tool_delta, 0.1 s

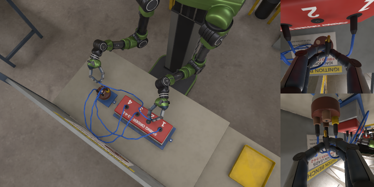R -360 1272 530, 22 42 -88, 97 3 26, 8, tips 0 -14 144, 12 11 146, -12 11 147. L -4 1263 261, -56 25 -79, 77 -19 -61, 8, tips 0 14 144, 12 -12 146, -12 -10 147. Base. Camera 2313, -6 95 32, 100 6 0

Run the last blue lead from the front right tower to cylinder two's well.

R487502508501491505492t500530483i500475487m500473485 L492484510500510484492t500472484i500524488m500527485
